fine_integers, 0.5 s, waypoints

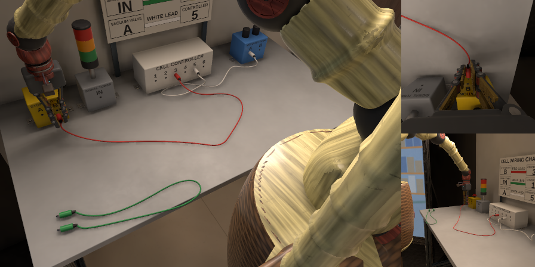R 702 372 63, 0 0 -100, -1 100 0, 13. Base. Camera -58 388 729, 56 -39 -73, -51 -85 7
70173,37174,6304,128,-31412,1,1270,0,0,0

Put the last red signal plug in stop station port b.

71402,36872,6536,127,-31416,-3,0,-5,3,0
